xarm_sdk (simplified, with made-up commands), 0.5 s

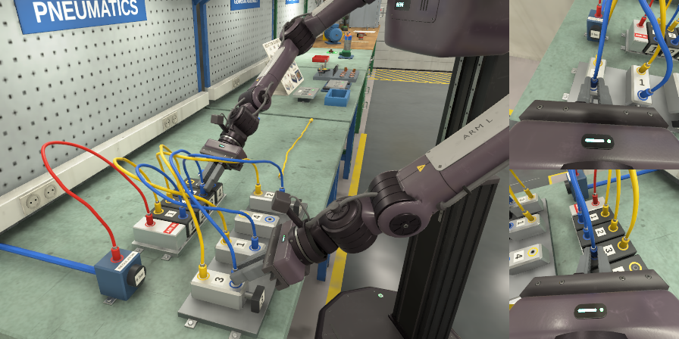R 609 -40 75, 60 55 -58, 68 -74 1, 12. L 587 297 78, 74 -34 -58, -42 -91 0, 12. Base. Camera 676 777 510, -21 -88 -43, -97 23 0
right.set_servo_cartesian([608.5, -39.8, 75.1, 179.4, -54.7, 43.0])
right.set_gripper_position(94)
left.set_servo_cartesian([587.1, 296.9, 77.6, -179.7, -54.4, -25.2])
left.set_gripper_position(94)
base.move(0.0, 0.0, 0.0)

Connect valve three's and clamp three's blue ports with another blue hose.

right.set_servo_cartesian([603.5, -47.0, 48.8, 179.0, -50.8, 42.7])
right.set_gripper_position(3)
left.set_servo_cartesian([580.4, 298.6, 51.9, -179.4, -50.7, -25.3])
left.set_gripper_position(0)
base.move(0.0, -0.2, 0.0)
